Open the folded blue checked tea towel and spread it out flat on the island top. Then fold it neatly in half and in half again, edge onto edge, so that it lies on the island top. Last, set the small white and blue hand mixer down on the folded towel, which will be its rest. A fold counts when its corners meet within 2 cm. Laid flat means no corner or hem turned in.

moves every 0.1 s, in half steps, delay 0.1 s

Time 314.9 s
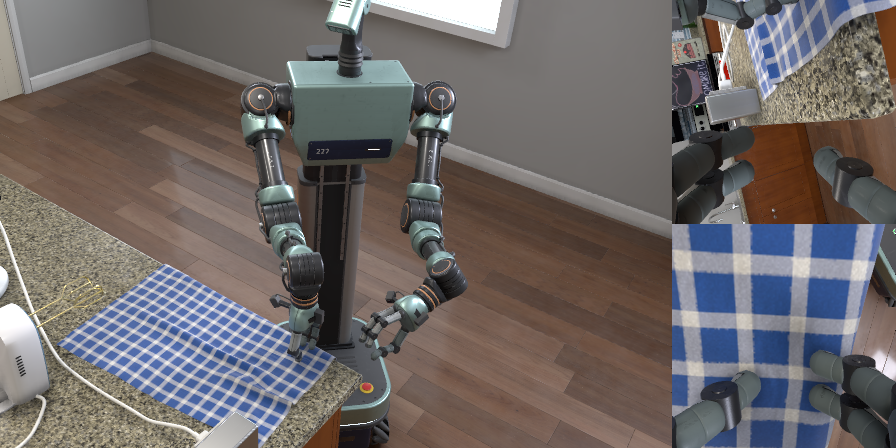C534 R500782533501600502541497591035t500474645i512527647m488526647e482745607 L537766521427540444541590511036t500527645i512474647m488474647e574754633

R477470471501506502500t500497500i500501500m500502500
R471480459501508502500i500498500
R468490453500510500500
R468494453500510500500
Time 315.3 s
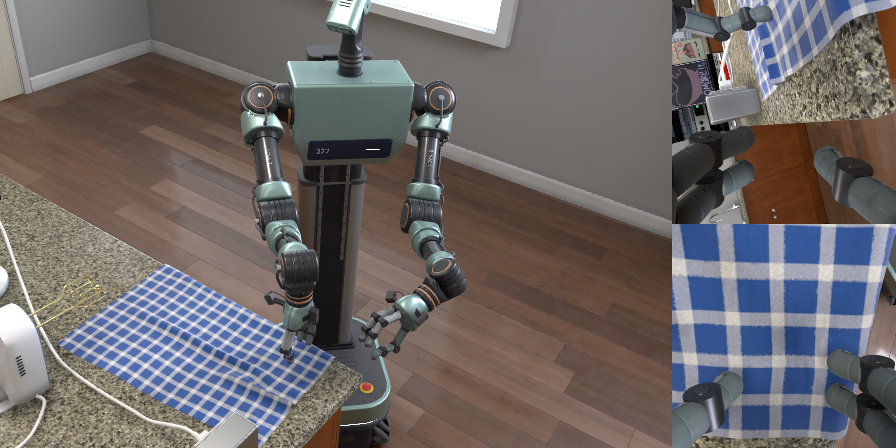C534 R496776528501600503544497590051t500466645i512534647m488533647e480738601 L537766521427540444541590511036t500527645i512474647m488474647e574754633

R468494458498508501500
R474492466498506501500
R480494477498506501500
R491496491
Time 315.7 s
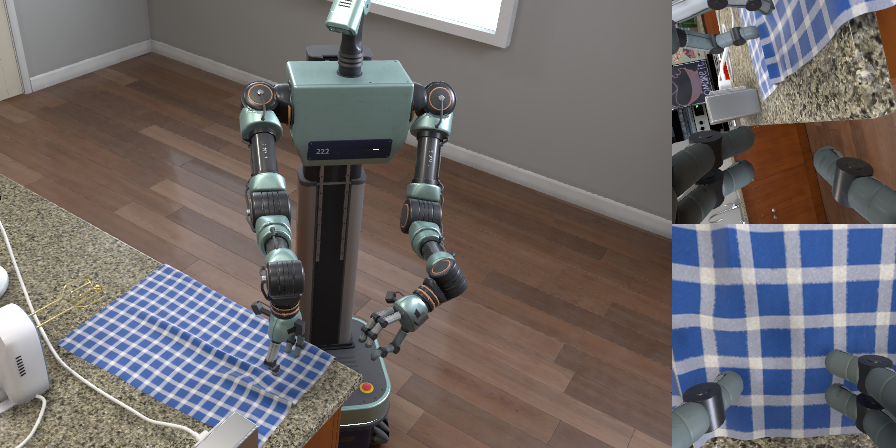C534 R489776518501600503549497587050t500466645i512533647m488533647e476727594 L537766521427540444541590511036t500527645i512474647m488474647e574754633

hold
hold
hold
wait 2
R501498502
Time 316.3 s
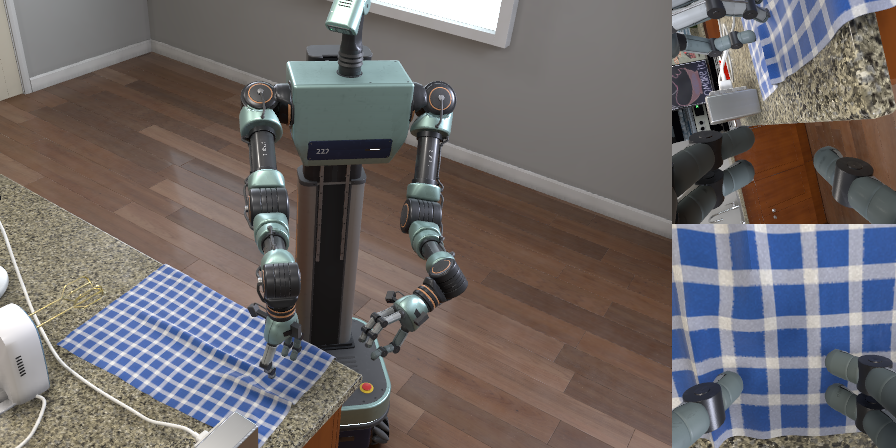C534 R488776516501600503551497586050t500466645i512533647m488533647e475725593 L537766521427540444541590511036t500527645i512474647m488474647e574754633

hold
hold
hold
R499510503499502498500
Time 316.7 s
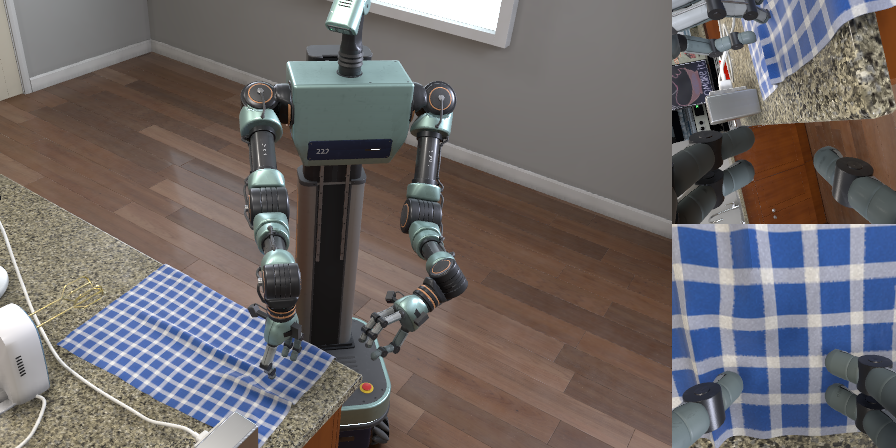C534 R488776516501600503551497586050t500466645i512533647m488533647e475725593 L537766521427540444541590511036t500527645i512474647m488474647e574754633

R499524503
R499526503498502501500
R501518502498502501500
R501510502
